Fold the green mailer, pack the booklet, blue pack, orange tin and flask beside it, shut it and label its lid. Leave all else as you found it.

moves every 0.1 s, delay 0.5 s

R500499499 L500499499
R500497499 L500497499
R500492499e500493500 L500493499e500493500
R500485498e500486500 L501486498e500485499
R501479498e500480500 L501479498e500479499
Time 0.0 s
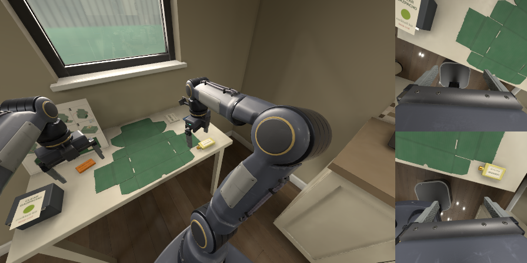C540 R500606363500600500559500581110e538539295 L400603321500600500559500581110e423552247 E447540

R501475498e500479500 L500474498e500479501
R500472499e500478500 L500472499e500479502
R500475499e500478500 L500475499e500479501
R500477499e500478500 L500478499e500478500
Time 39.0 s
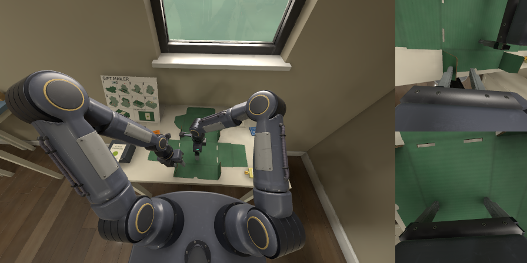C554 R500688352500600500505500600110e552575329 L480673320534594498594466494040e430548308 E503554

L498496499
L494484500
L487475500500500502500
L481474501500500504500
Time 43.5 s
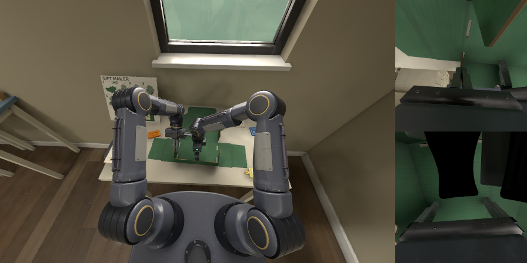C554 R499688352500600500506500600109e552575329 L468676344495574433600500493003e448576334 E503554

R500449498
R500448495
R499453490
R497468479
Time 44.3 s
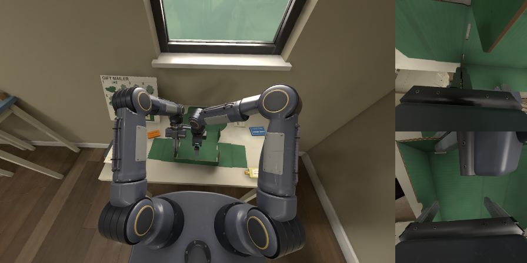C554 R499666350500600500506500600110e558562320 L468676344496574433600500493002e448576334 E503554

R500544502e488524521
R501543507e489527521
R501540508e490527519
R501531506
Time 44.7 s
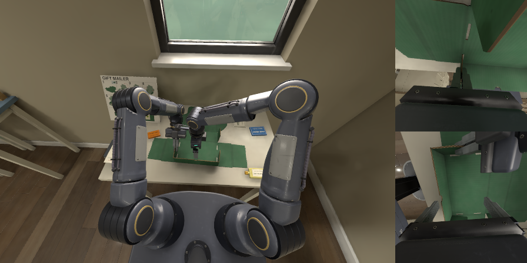C554 R498662340500600500506500600110e557559317 L468676344496575434600500493002e448576334 E503554

R501523506
R501515504
R500509502 L500503497501500500540
R500505500 L500502497501500500540
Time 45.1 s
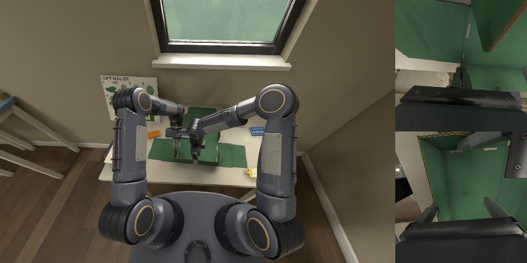C554 R498680341500600499506500600110e552569325 L468676344496575433600500493002e448576334 E503554

R500505500 L500502497500500500540
L500502499500500500537
hold
hold
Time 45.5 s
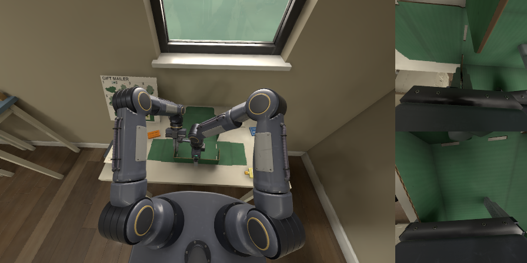C554 R498688342500600500505500600110e550572327 L468677345496575434600500493002e448576334 E503554

L501499501502500500500
L502496512506500500500
L503493526511501499500
L504492540516502498500
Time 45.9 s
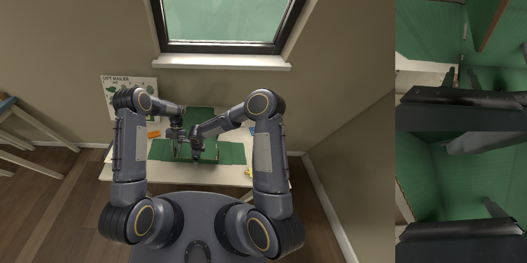C554 R498688343500600502506498600110e549572327 L468678344496575434600500493042e448576334 E503554

L505492545517502498500
L505495549515501499500
L505500549511500499500
L506506548506500500500
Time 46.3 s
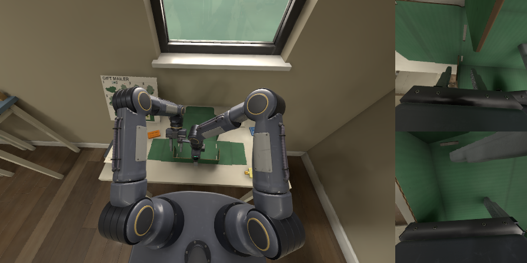C554 R498688343500600502506498600110e549572327 L468677348496579438600500493046e448574333 E503554

L506509544
L504510535
L501509526
L500505513
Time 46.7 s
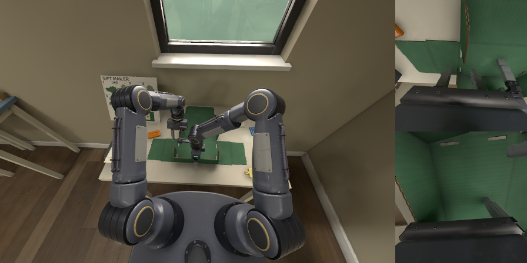C554 R498688343500600502506498600110e549572327 L470674366496590456600500491046e450576334 E503554

hold
hold
hold
hold
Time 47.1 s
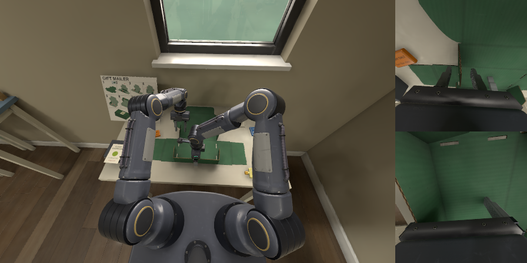C554 R498688343500600502506498600110e549572327 L472678383496591459600500491046e455591340 E503554

hold
L495500501502498499500
L491500503504496499460
L492499502503497500460
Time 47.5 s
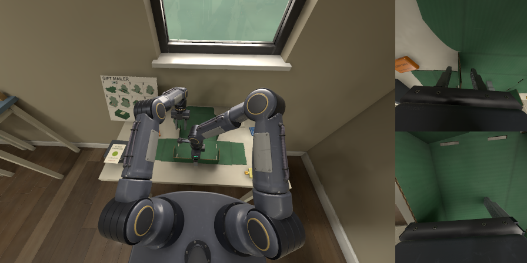C554 R498688343500600502506498600110e549572327 L472679385496591459600500491046e455593340 E503554

L498499500501499500460
hold
L500499499500500500464
hold
hold
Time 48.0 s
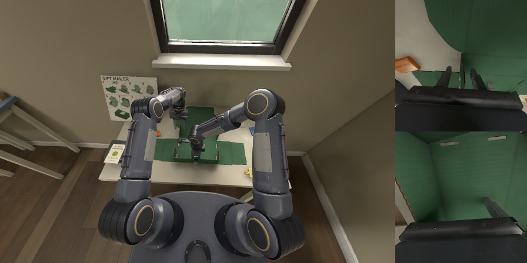C554 R498688343500600502506498600110e549572327 L469679386498593462600500494046e453590340 E503554

hold
L499499499501500500500
L499498498505500500500
L499495496511500500500
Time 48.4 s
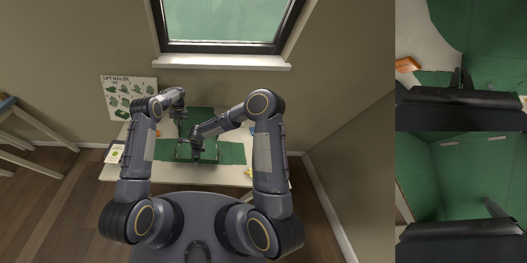C554 R498688343500600502506498600110e549572327 L469679386498593462600500495003e453590340 E503554

L499492493518500500500
L499489490524500499500
L498488486529500499500
L498488483531501499500
L498489481531501498500
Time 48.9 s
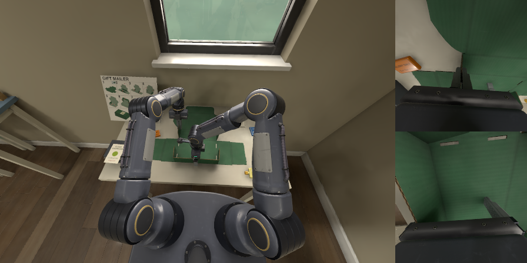C554 R498688343500600502506498600110e549572327 L469678386499594467600500495002e451584338 E503554

L498491479530501498500
L500495479527501498500
L501498479523501498500
L502500480522501499500
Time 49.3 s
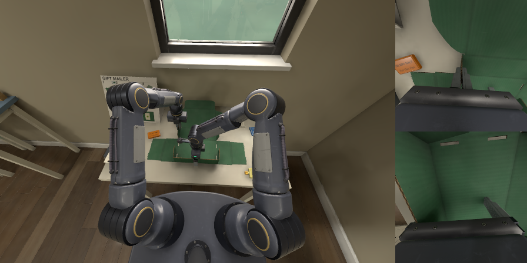C554 R498688343500600502505498600110e549572327 L469674383500600503600500496003e449561324 E503554

L502502481523501499500e575524489
L501503480528501499500e566540500
L500505481529501499500
L500507484526501499500
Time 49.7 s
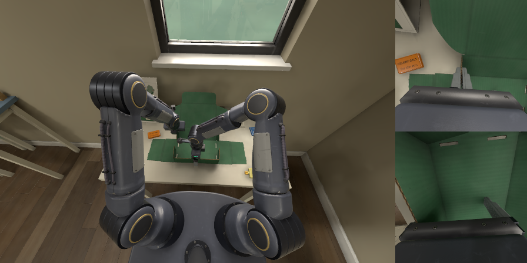C554 R498688343500600502505498600110e549572327 L468671376503589546600499495002e468550311 E503554

L500508486519501499500
L499509488
L499510490501500500500
L500510491
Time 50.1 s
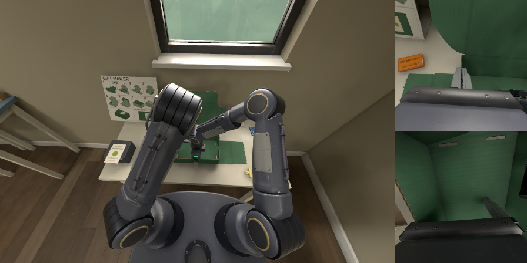C554 R498688343500600502505498600110e549572327 L468671369504565576600499495002e497564310 E503554

L500510492
L500510492498500501500
hold
L500509493
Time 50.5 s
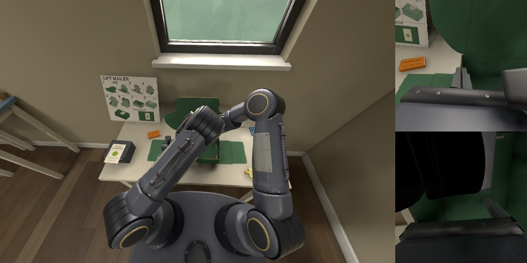C554 R498688343500600502506498600110e549572327 L468672364505545589600499494003e505579314 E503554

hold
R500497498
R500484497
R500466495
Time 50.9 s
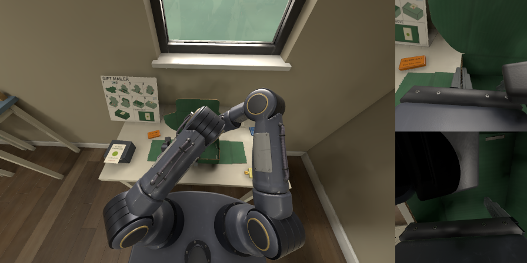C554 R498688343500600502505498600110e549572327 L468673363505546589600500495002e505579314 E503554

R500449495
R505443495499504500500
R515442497499511501500
R533454499498522502460
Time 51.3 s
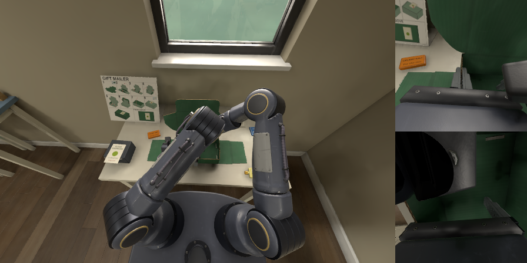C554 R498687342500600502506498600110e550571326 L468673363505546588600500495002e505578313 E503554

R552473501498535503460
R564489503498544503460
R569494503498548503500e540485467
R569496504499545504460
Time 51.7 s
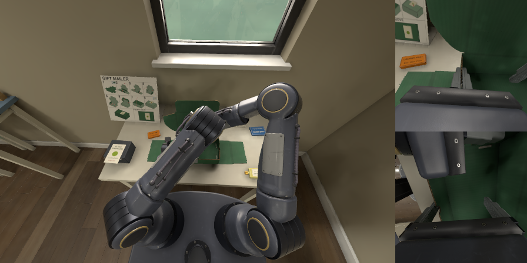C554 R499668341500600501509499600110e558558317 L468673362505547588600500495002e505578313 E503554

R569499506500542504460
R569503509502538503460
R566508511504533502460
R567513512506530502460 L500507497501500499500
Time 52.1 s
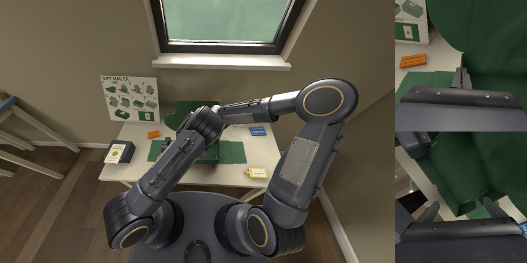C554 R521657342495600500557503582093e575550303 L467673362505547588600500495002e505578314 E503554

R564517513506528503460 L499507497501500497500
R552525511505523504473 L497507498501500494500
R533538507504515505500 L496507498501500492500
R514544503502507506500 L496507498501500492500e492513515
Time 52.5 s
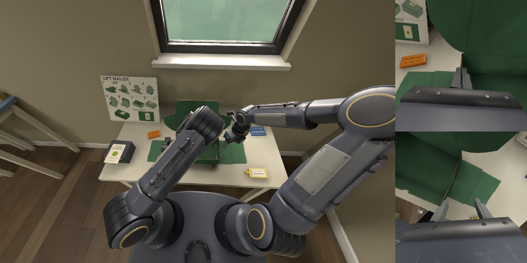C554 R549658346490599505592507538049e585547292 L467673362505547588600500495002e505578314 E503554

R503543501501502506500 L497507498501500493500e494513513
R498530500501500504500 L498507498501500495500e497513510
R497515499
R498503499
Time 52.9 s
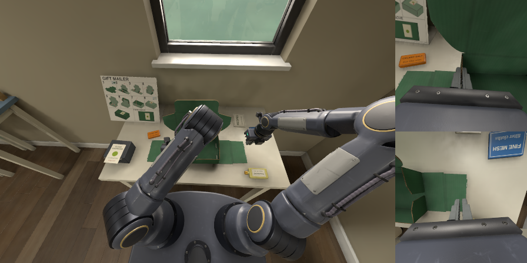C554 R573667351489598516599511503000e593552293 L467673362507547588600494495002e501579317 E503554

R498498499500500500500
hold
hold
R492500499500499511500
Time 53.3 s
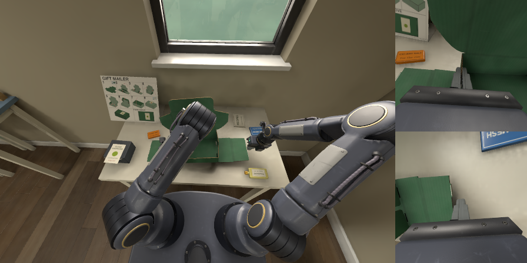C554 R575682352482597518598519499000e599561299 L465673362511547588599486495002e498579319 E503554

R486498500501498520500 L501507498501500500500
R488493500501498521500 L502506498501500502500
R490486500501498516500 L503506498501500505500
R489481500501499513500 L504507498501500507500
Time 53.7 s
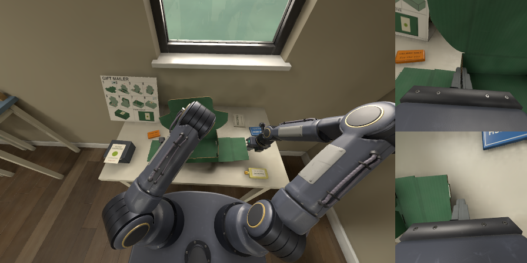C554 R575682352482597518598519499000e599561299 L465673362511547588599486495002e499579319 E503554

R486479500501499511540 L504507497501500508500
R483477500501499509540 L504507498501500507500
R481475501501500507540 L503507498501500505500
R479476502501500508540
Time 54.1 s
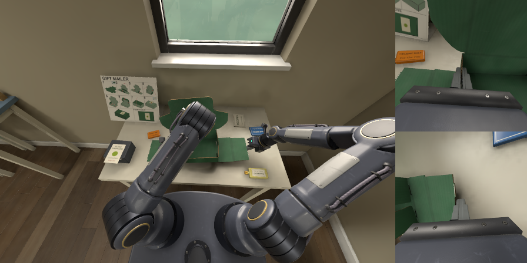C554 R570680352460590517592540502000e613570291 L466673362510547588599488495002e500579318 E503554

R477479503501499509540e507506494
R474485503502499510540e509512498
R472490503502500510528
R467494502501500510500
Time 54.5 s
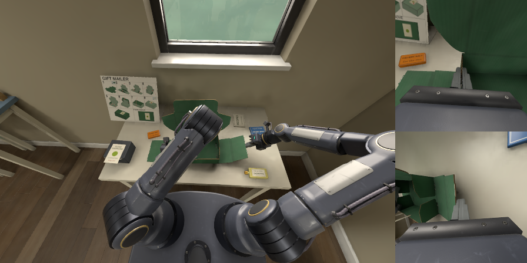C554 R565672352447583518585553503000e615570287 L467673362505547588600498495002e504579314 E503554

R465498502501499509500
R460499502501499507500
R458500503501500503500
R458503502501501494500
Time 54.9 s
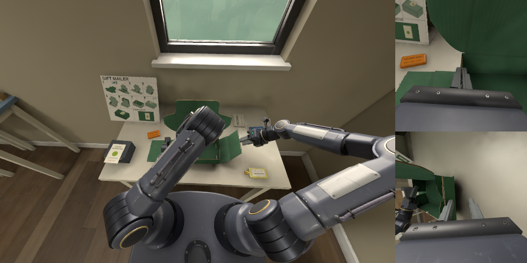C554 R556664353437575519577564505052e618573286 L467673362505548588600500495002e504579314 E503554

R462506501500502485500
R471506500499502479500e441454530
R481505499499502476500e434454523
R486505499499502475500e428457517 L501507498
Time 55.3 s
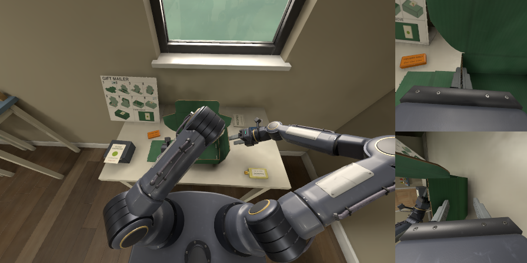C554 R541663354428567519569572506058e617578292 L467673362505548588600500495002e504579314 E503554

R489507498499503475500e424464514
R491509499499503475500e423473511
R493511499499503474500e425483510
R496515500500503475500e429493510
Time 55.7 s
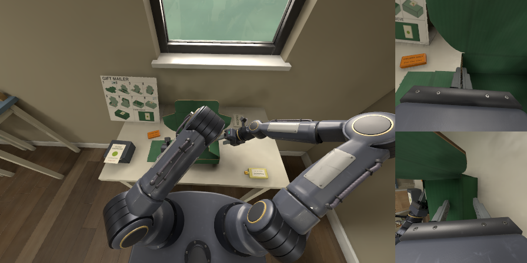C554 R528666355444581520583556504058e597562303 L467673362505548588600499495002e505579313 E503554

R501521500500502478500e436502511
R510525500500501485500e455508513
R518528499e477512514
R517519499e493509509
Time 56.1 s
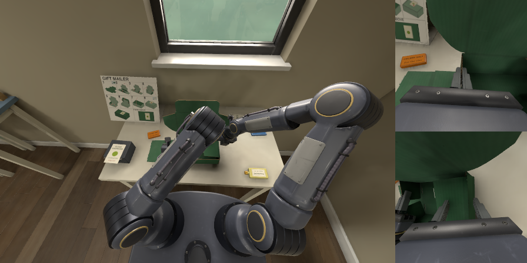C554 R524669354475595520597525501058e567551307 L467673362504548588600500495002e505578313 E503554

hold
hold
hold
R500499499500501500460
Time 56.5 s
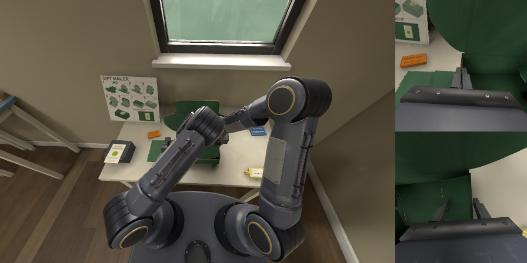C554 R526677354500598521600501499058e550553312 L468673362505548588600500495002e505578313 E503554

R500499499500500500460
R500500499500500500460
hold
R501500499500500499460
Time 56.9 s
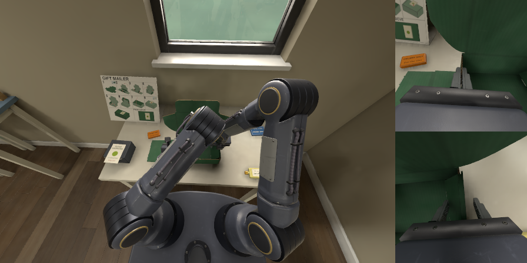C554 R528680354500598521600500498059e549553312 L468673362505548588600500495002e505578313 E503554

R501499500500500499472
hold
hold
hold
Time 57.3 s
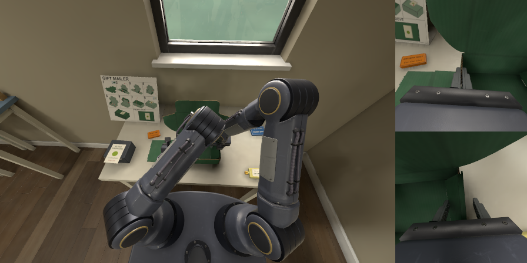C554 R528680354500598521600501498042e549553312 L468673362505548588600500495002e505578313 E503554

hold
hold
hold
R498502500
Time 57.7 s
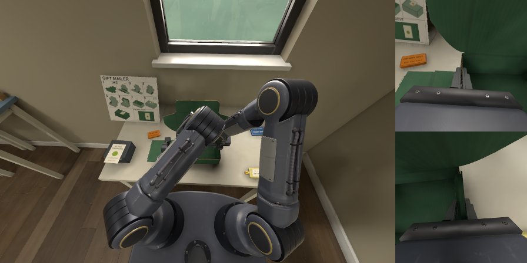C554 R528680354500598521600500498019e549553312 L468673362505548588600500495002e505578313 E503554

R498507500500500500497
R498513500500500500504
R498519500
R498521499
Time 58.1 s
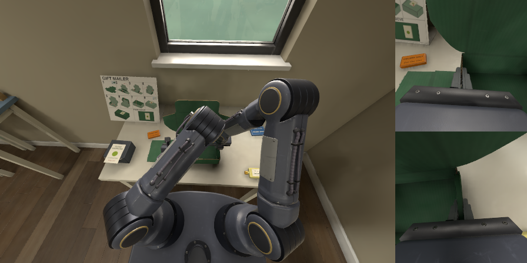C554 R529680354500598521600500498009e549553312 L467673362505548588600500495002e505578313 E503554

R498522499
R498519499
hold
hold
